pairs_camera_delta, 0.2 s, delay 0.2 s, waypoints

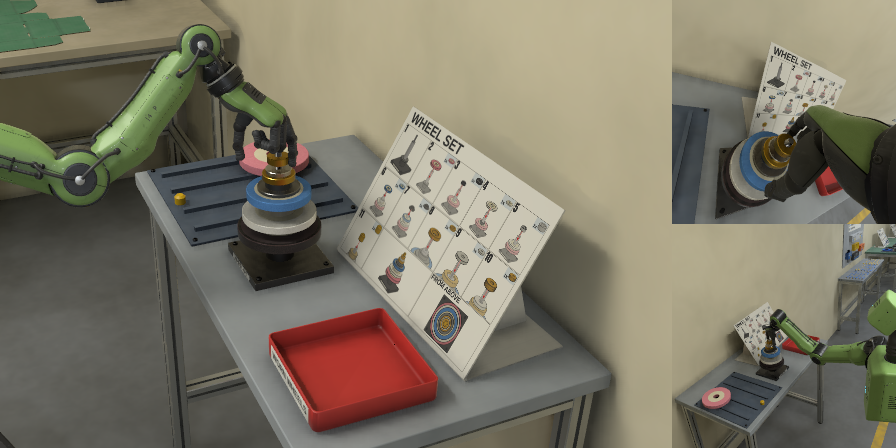R -122 -117 1631, -2 86 50, 98 12 -17, 51, tips 15 3 124, 14 95 125, 7 43 74, -10 41 66. Base. Camera 930, 2 -86 -50

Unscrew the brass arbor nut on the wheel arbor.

position x=+5 y=+0 z=+0 rotation rx=-0.2 ry=-0.5 rz=-0.4 grip=-1 thumb thumb_x=+0 thumb_y=+0 thumb_z=+1 index index_x=+2 index_y=-3 index_z=+1 middle middle_x=+0 middle_y=+0 middle_z=+0 ring ring_x=+0 ring_y=+0 ring_z=-1 | base forward=+0 left=+0 turn_left=+0.0
